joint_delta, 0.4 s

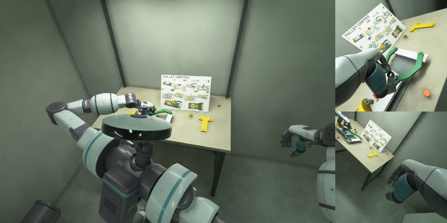R joints 121 93 -60 111 112 -84 -13, 528 -499 385, 0 0 -100, 81 59 0, 28, tips 22 33 153, 34 82 155, 9 82 154. L joints 140 92 -119 131 62 -53 38, 573 393 92, 2 -1 -100, -98 18 -2, 8, tips 24 -37 133, 26 -76 135, 9 -55 79. Torso joints 420. Base. Camera -159 -375 1075, 58 46 -67, 58 -81 -6

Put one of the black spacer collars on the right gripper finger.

R500500500500500500500501t500500500m500500500 L489499495498486512506492t501496499i500505498m500500500 B500500500
